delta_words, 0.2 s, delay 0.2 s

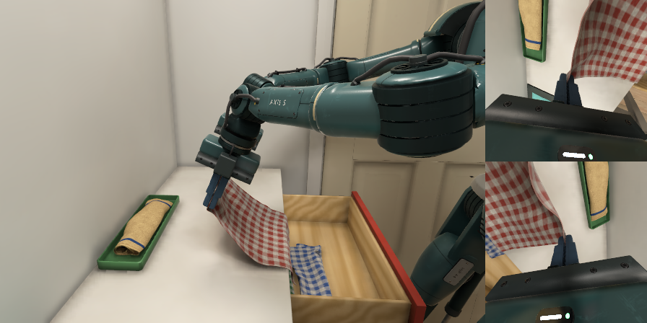R -47 276 798, -40 92 5, -91 -40 12, 2. L -64 280 588, -39 92 3, 92 39 -11, 2. Base. Camera 1208, 0 32 95, 100 0 0

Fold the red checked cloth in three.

R left 10 away 1 tipaway 0 close 2 L left 10 away 2 tipaway 0 close 2 B500500500
